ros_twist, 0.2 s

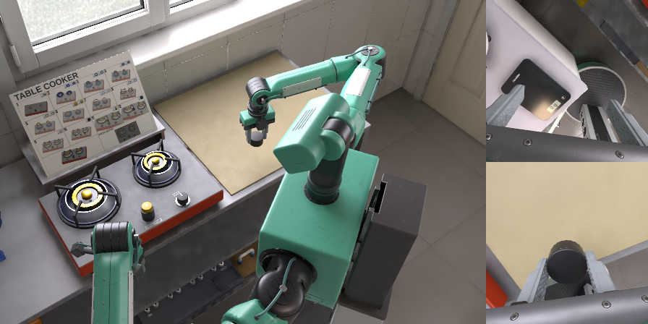R 355 -448 128, -1 -1 -100, -73 -68 2, 48. L 406 310 322, 0 0 -100, 0 -100 0, 110. Base. Camera -18 764 1428, 22 -63 -75, -93 -36 3

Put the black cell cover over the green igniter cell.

right_twist: {linear: {x: 0.106, y: 0.206, z: 0.032}, angular: {x: -0.01, y: 0.02, z: 0.71}}
right_gripper: {position: 0.038}
left_twist: {linear: {x: 0.000, y: 0.000, z: 0.000}, angular: {x: 0.00, y: 0.00, z: 0.00}}
left_gripper: {position: 0.110}
cmd_vel: {linear: {x: 0.000, y: 0.000}, angular: {z: 0.00}}
